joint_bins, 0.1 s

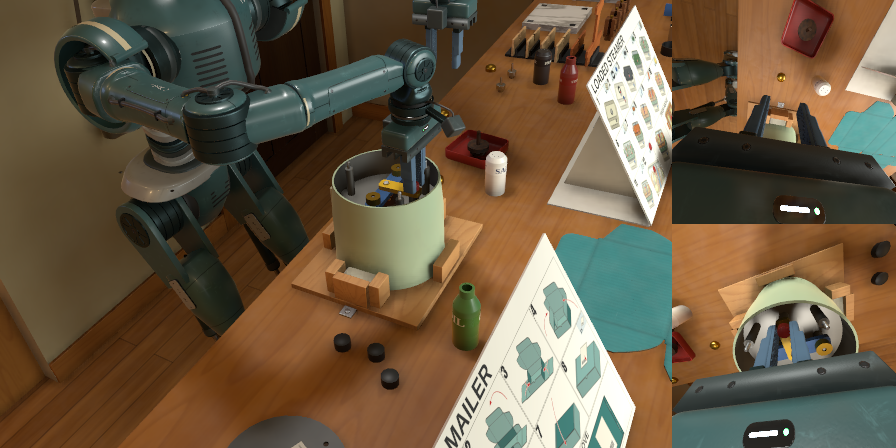R joints 92 16 -92 82 -88 89 70, 497 -32 172, 0 0 -100, -9 -100 0, 17. L joints 113 58 -102 108 -76 94 -41, 426 267 256, 0 1 -100, 100 -1 0, 38. Torso joints 390. Base. Camera 883 -836 761, -45 66 -60, 86 50 -10

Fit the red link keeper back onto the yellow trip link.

127 128 127 127 127 127 128 0 128 128 128 128 128 128 128 89 128 128 128 128
